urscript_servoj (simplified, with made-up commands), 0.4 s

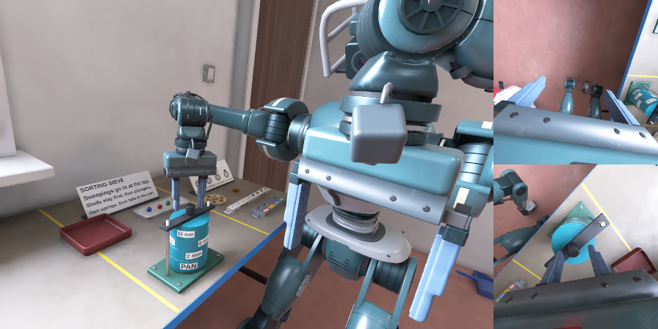R joints 101 67 -93 129 -83 91 -9, 351 -247 168, 2 3 -100, 94 -34 1, 46. L joints 116 36 -95 94 -68 98 -121, 457 151 291, 0 0 -100, 0 -100 0, 110. Torso joints 309. Base. Camera 685 210 439, -72 -63 -28, -67 73 10
right: servoj([1.7552, 1.1701, -1.6205, 2.2434, -1.4424, 1.5881, -0.1492])
right: rq_move(149)
left: servoj([2.0240, 0.6230, -1.6667, 1.6375, -1.1921, 1.7150, -2.1171])
left: rq_move(0)
set_torso([0.309])
set_base([0.000, 0.000, 0.0000])

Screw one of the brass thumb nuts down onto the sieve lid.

right: servoj([1.7580, 1.3566, -1.5863, 2.1613, -1.4578, 1.6842, -0.4666])
set_base([0.000, 0.000, 0.0001])
